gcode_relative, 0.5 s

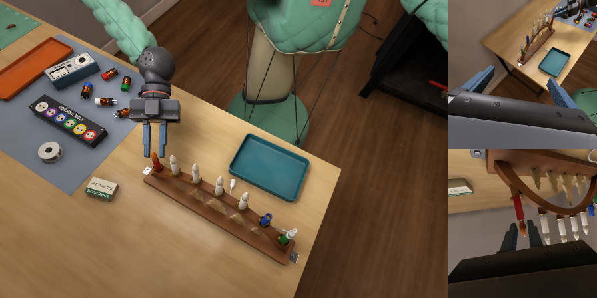R 606 -599 140, 91 -13 -40, 14 99 0, 22. L 803 -61 335, 8 -78 -63, -95 13 -28, 110. Camera 916 -524 680, -48 14 -87, 17 98 7

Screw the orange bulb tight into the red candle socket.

T1 G91 G1 X3.6 Y-1.0 Z0.8 A3.7 B26.5 C0.6 S21.9
